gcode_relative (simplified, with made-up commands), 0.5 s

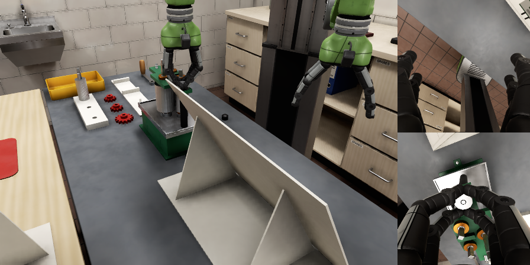R 578 3 1060, 0 0 -100, 80 -60 0, 0, tips 19 -5 145, 18 6 146, -18 5 146, -18 -6 146. L 456 337 1059, 0 0 -100, 32 -95 0, 126, tips 18 74 147, 18 -74 147, -18 -74 147, -18 74 147. Base. Camera 1089 503 1345, -64 -56 -52, -65 76 -1

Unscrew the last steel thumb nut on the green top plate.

T1 G91 G1 X0.0 Y0.0 Z0.0 A0.0 B0.0 C0.0 S13.7
T1 M100 (thumb) -0.1 -16.0 3.7
T1 M100 (index) 0.0 22.1 5.4
T1 M100 (middle) 0.0 21.3 5.6
T1 M100 (ring) 0.0 -20.1 5.2
